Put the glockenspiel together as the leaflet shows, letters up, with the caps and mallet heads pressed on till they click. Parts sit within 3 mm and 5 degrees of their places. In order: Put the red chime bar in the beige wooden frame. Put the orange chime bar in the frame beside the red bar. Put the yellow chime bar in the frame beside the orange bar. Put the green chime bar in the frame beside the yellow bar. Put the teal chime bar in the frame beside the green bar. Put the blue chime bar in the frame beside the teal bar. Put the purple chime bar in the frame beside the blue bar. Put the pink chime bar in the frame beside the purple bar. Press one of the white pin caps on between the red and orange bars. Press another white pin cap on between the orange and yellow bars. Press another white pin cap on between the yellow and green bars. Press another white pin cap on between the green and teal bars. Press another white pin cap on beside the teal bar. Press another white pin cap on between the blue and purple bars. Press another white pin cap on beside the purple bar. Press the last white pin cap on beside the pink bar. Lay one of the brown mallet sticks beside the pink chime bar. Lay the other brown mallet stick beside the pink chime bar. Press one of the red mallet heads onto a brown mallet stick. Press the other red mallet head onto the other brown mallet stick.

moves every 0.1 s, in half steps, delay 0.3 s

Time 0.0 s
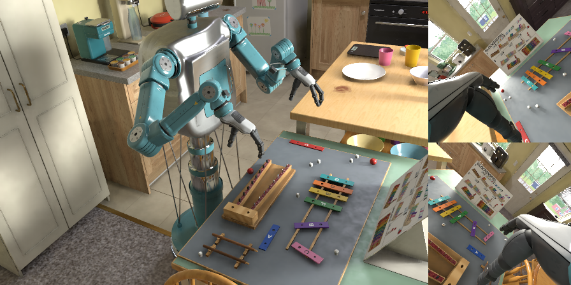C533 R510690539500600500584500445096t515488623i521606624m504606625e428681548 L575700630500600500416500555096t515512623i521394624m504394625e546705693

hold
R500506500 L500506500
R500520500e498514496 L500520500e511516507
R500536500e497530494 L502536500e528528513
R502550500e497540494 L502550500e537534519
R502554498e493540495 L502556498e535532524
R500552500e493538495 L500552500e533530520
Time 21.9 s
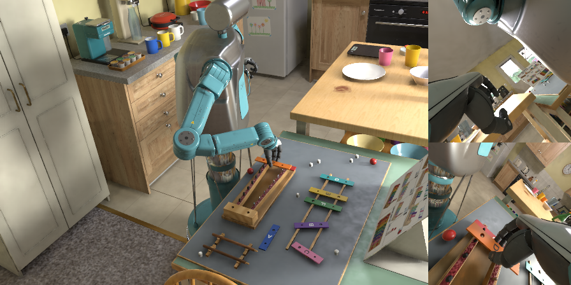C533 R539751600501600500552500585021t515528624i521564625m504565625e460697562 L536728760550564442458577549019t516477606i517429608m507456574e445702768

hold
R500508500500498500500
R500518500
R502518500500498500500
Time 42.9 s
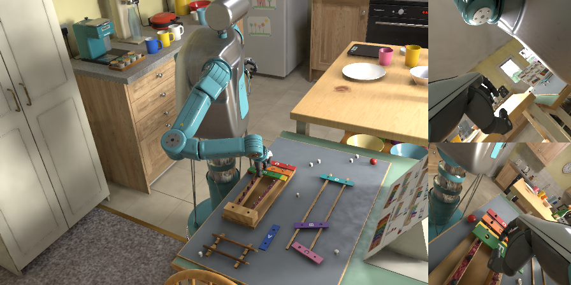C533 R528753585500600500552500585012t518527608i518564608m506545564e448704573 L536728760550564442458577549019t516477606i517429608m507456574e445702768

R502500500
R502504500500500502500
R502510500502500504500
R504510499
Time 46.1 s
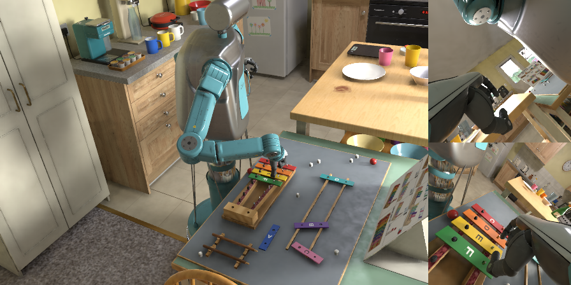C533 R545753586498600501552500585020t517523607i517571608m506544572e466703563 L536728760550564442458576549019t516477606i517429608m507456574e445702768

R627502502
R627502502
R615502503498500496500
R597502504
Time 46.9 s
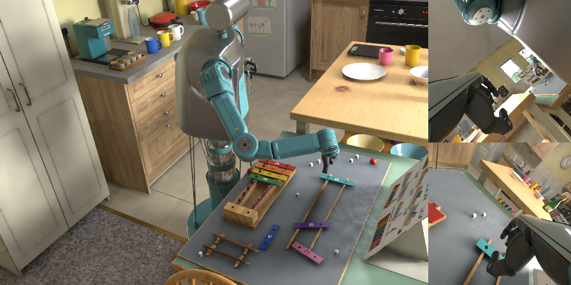C533 R594754586499600500552501585020t517523606i517572608m506544574e514711571 L536728760550564442458576549019t516477606i517429608m507456574e445702768

R502512500
hold
hold
R498502502
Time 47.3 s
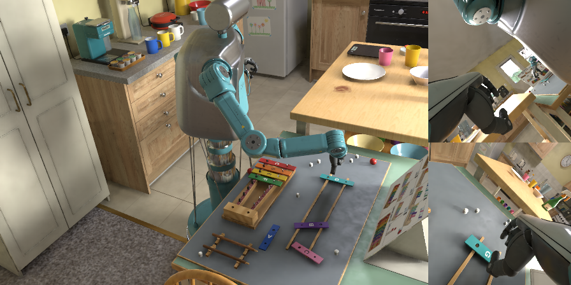C533 R599756586500600500552500585020t517523606i517572608m506544574e520711573 L536728760550564442458577549019t516477606i517429608m507456574e445702768

R498510500
R500522498
R500536498500502500500
R498546500
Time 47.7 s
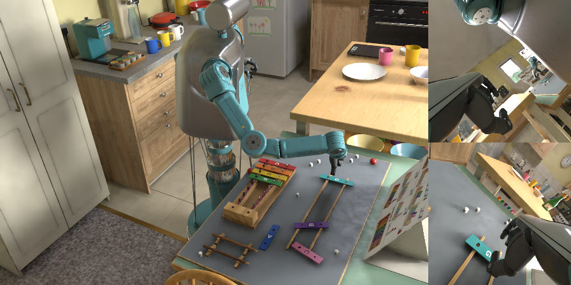C533 R599757586500600500552500585020t517523606i517572608m506544574e520711574 L536728760550564442458577549019t516477606i517429608m507456574e445702768

R498544500
R500536500
R500522500
R500512500
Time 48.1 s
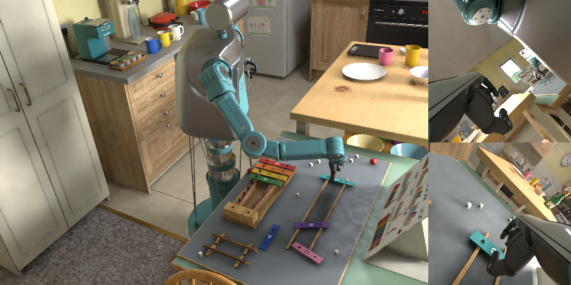C533 R599764586500600500553500585020t517523606i517572608m506544574e520713575 L536728760550564442458577549019t516477606i517429608m507456574e445702768

hold
hold
hold
Rt501505500i501495500
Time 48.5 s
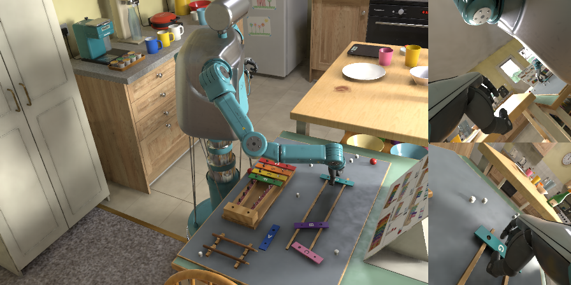C533 R599769586500600500553500585020t517523606i517572608m506544574e520714577 L536728760550564442458577549019t516477606i517429608m507456574e445702768

hold
Ri500495500
Rt500502500i500495500
Ri500495500
Ri501495500
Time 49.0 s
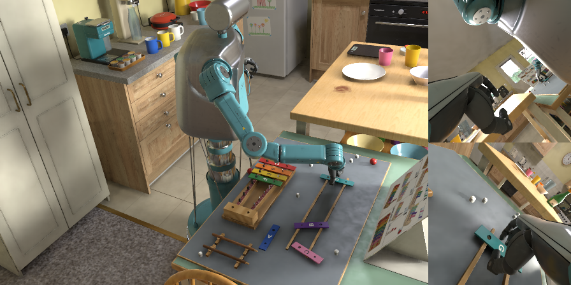C533 R599770586500600499553500585014t517527607i518567608m506544574e520714577 L536728760550564442458577549019t516477606i517429608m507456574e445702768

Rt500500499i501498499
Rt500504498i501497498m500500497
Rt500506497i501495497
Rm500500497
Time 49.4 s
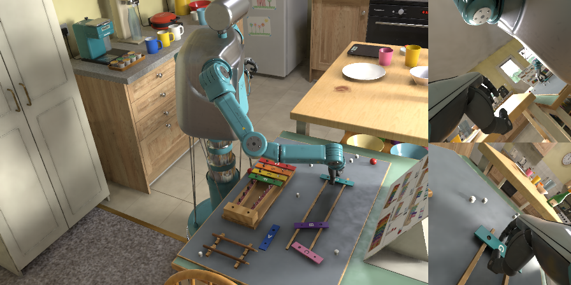C533 R599769586500600500553500585012t517527607i518563608m506544574e520714577 L536728760550564442458577549019t516477606i517429608m507456574e445702768

R500494500t501507497i501491496m500500497
R498480500m500500497
R484460498t500507497m500500497
R459440495m500500497
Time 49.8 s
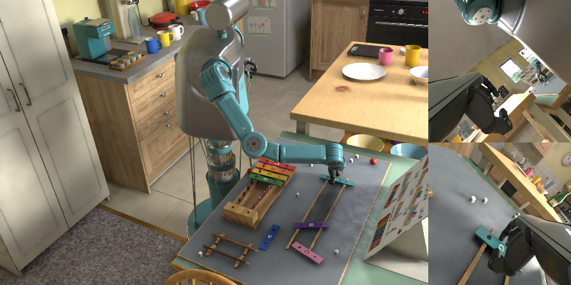C533 R599769586500600499553500585011t518528607i518564608m506544571e520714577 L536728760550564442458577549019t516477606i517429608m507456574e445702768

R429438493502500500500
R400454489i501492497m500500497
R377472485
R367482485
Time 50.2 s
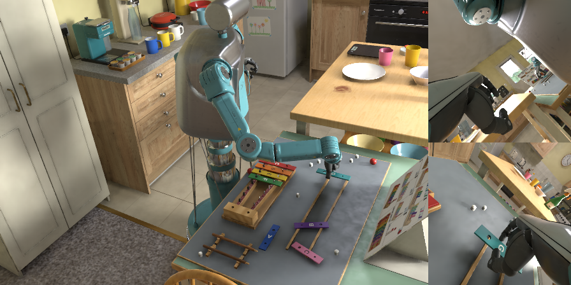C533 R593760585500600499553500585011t518528607i518564608m506544567e515713573 L536728760550564442458577549019t516477606i517429608m507456574e445702768

R371486488m500501498e372434458
R384488491e386444476
R392488492e397486511
R386490490502498502500e394512536
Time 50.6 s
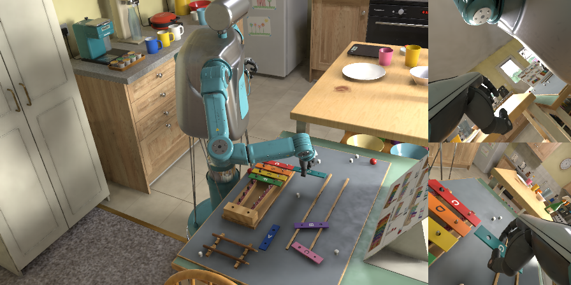C533 R567754582501600500553500585011t518528607i517564608m506544564e489708562 L536728760550564442458577549019t516477606i517429608m507456574e445702768

R375490486e388512551
R381490485
R399494487
R430508491498500502500
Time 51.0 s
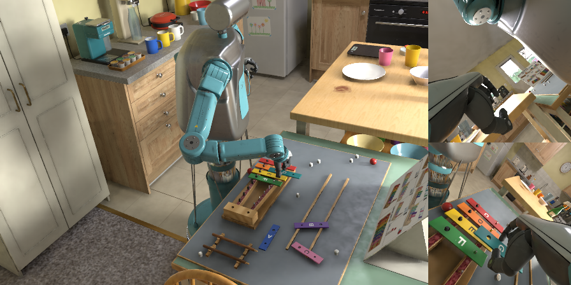C533 R543751580501600500552499585012t518528607i517564608m506545563e465702563 L536728760550564442458577549019t516477606i517429608m507456574e445702768

R457524493
R479528497
R494524499
R500514498
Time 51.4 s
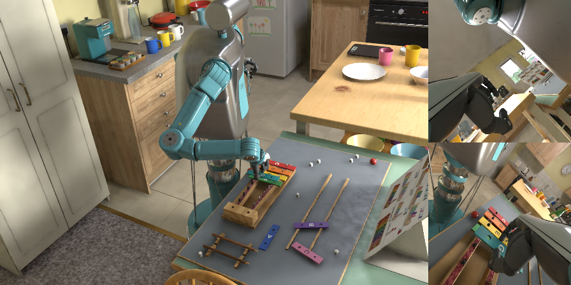C533 R524751578501600500552500585012t518528607i517564608m506545563e447704574 L536728760550564442458577549019t516477606i517429608m507456574e445702768

hold
hold
R500506500502500504500
R500512500503500506500
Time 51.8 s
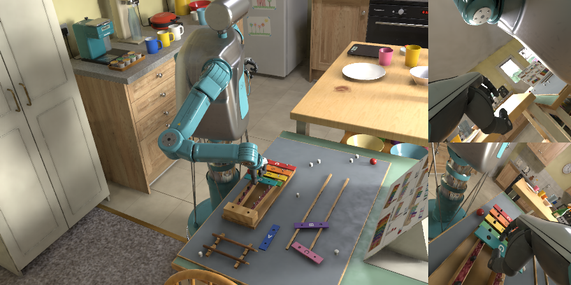C533 R523755577500600500552500585012t518528607i517564608m506545563e446705576 L536728760550564442458577549019t516477606i517429608m507456574e445702768

R500512500502500504500
R500508500
R500506500
R500506500
